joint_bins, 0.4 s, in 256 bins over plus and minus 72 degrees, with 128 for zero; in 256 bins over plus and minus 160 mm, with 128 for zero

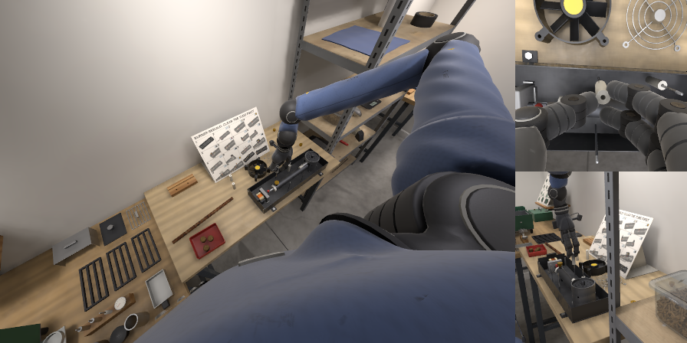R joints 92 60 -121 124 -63 -22 -133, 577 -361 977, 12 -3 -99, 23 -97 5, 3, tips 0 -14 176, 15 15 178, -15 9 175. Torso joints 919. Base. Head -24 55. Camera 121 -38 1724, 52 -23 -82, -41 -91 0

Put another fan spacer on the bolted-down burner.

121 125 125 122 136 123 123 0 128 128 128 128 128 128 128 128 128 129 128 128 128 128 128
